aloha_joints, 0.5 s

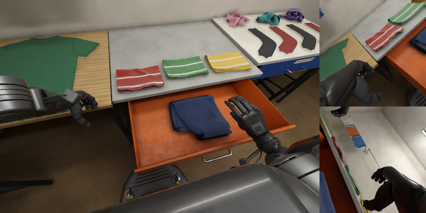R joints -16 107 -65 130 -99 -94 127, 291 -386 235, 91 -8 -41, 39 49 78, 65, tips 15 7 125, 21 87 125, 4 87 125, -12 88 122, -27 87 110. L joints 119 62 -111 138 71 -64 73, 376 167 264, -16 -9 -98, -97 19 14, 61, tips 15 -9 124, 21 -85 125, 4 -85 125, -12 -85 121, -28 -87 109. Torso joints 212. Base. Head -14 52. Camera 123 -19 651, 50 -15 -85, -24 -97 3
[2.079, 1.075, -1.943, 2.408, 1.231, -1.120, 1.278, 0.63, 0.015, -0.009, 0.124, 0.021, -0.085, 0.125, 0.004, -0.085, 0.125, -0.012, -0.085, 0.121, -0.028, -0.087, 0.109, -0.279, 1.868, -1.134, 2.272, -1.725, -1.640, 2.221, 0.68, 0.015, 0.007, 0.125, 0.021, 0.087, 0.125, 0.004, 0.087, 0.125, -0.012, 0.088, 0.122, -0.027, 0.087, 0.110, 0.212, 0.000, 0.000, 0.000, -0.248, 0.899]

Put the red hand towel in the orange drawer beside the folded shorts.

[2.078, 1.075, -1.943, 2.408, 1.232, -1.119, 1.278, 0.63, 0.015, -0.009, 0.124, 0.021, -0.084, 0.125, 0.004, -0.085, 0.125, -0.012, -0.085, 0.121, -0.027, -0.087, 0.109, -0.074, 1.650, -0.772, 2.350, -1.166, -1.177, 1.816, 0.68, 0.015, 0.007, 0.124, 0.021, 0.087, 0.125, 0.004, 0.087, 0.125, -0.012, 0.088, 0.122, -0.028, 0.089, 0.109, 0.212, 0.000, 0.000, 0.000, -0.248, 0.899]
